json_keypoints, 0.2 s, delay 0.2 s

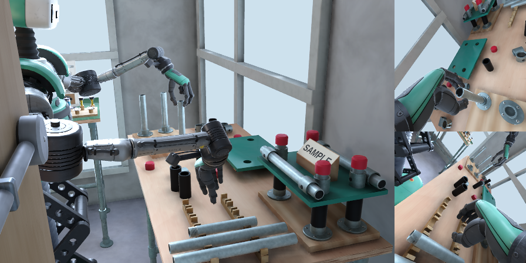R 458 -346 100, 17 2 -99, 0 100 3, 35, tips 15 22 125, 21 72 125, 4 72 125, -13 72 122, -28 74 109. L 534 250 202, 0 1 -100, -79 61 1, 28, tips 16 -26 124, 24 -69 126, 6 -69 125, -10 -40 64, -22 -39 58. Base. Camera 183 -1182 566, 27 91 -32, 96 -29 -3
{"right": {"points": [437.4, -348.8, 218.2, 457.5, -373.2, 99.2, 457.6, -318.5, 100.6], "thumb": [14.9, 21.9, 124.6], "index": [21.1, 71.6, 125.3], "middle": [3.8, 71.8, 124.8], "ring": [-12.6, 72.1, 121.5], "little": [-27.6, 74.4, 109.3]}, "left": {"points": [534.7, 248.9, 321.5, 515.4, 264.3, 201.7, 553.3, 235.4, 201.4], "thumb": [16.4, -26.4, 123.9], "index": [24.1, -68.8, 125.6], "middle": [5.9, -69.4, 124.8], "ring": [-9.6, -40.3, 64.1], "little": [-21.7, -39.4, 57.7]}, "base": [0.0, 0.0, 0.000]}

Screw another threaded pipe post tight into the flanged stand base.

{"right": {"points": [462.5, -403.5, 208.9, 461.9, -430.5, 88.9, 463.9, -376.3, 89.0], "index": [21.1, 71.8, 125.3], "middle": [3.8, 71.7, 124.8], "ring": [-12.7, 72.6, 121.6], "little": [-27.7, 73.8, 109.3]}, "left": {"points": [535.9, 246.3, 321.1, 513.8, 241.2, 201.3, 555.5, 252.1, 200.9], "thumb": [14.9, -28.2, 124.9], "index": [24.2, -64.0, 125.6], "middle": [6.4, -65.5, 125.8], "ring": [-9.6, -40.3, 66.3], "little": [-20.9, -39.4, 58.5]}, "base": [0.0, -0.1, 0.000]}
